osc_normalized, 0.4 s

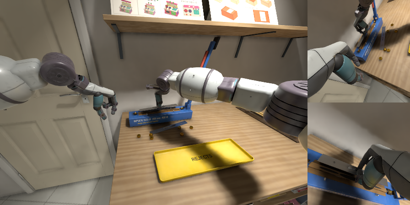R 909 145 95, -2 -1 -100, 95 32 -2, 0, tips 24 49 133, 27 68 136, 9 56 79. L 627 341 180, 0 -1 -100, -96 27 0, 14, tips 21 -34 153, 23 -83 154, 8 -54 93. Base. Head 14 26. Camera 265 22 448, 87 22 -44, 24 -97 0

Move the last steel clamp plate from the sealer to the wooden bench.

[-0.120, -0.068, 0.076, 0.068, 0.018, 0.000, 1.00, 0.000, 0.000, 0.000, 0.000, 0.000, 0.000, 0.000, 0.000, 0.000, 0.000, 0.000, 0.000, 0.000, 0.000, 0.000, 0.77, 0.000, 0.000, 0.000, 0.000, 0.000, 0.000, 0.000, 0.000, 0.000, 0.000, 0.000, 0.000, 0.000, 0.000]
